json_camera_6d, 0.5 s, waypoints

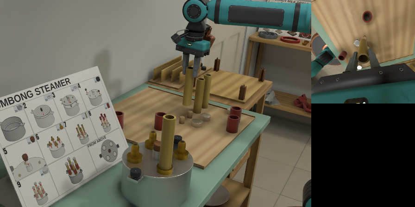R 122 -111 1528, -7 92 39, -79 -29 53, 30. Camera 1514, 7 -92 -39
{"arm": {"position": [0.122, -0.111, 1.528], "rotation": [-0.605, 0.274, -0.747, -0.793, -0.293, 0.534], "gripper": 0.030}}

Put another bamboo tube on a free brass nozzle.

{"arm": {"position": [0.054, -0.104, 1.321], "rotation": [-0.581, 0.277, -0.765, -0.811, -0.280, 0.514], "gripper": 0.000}}
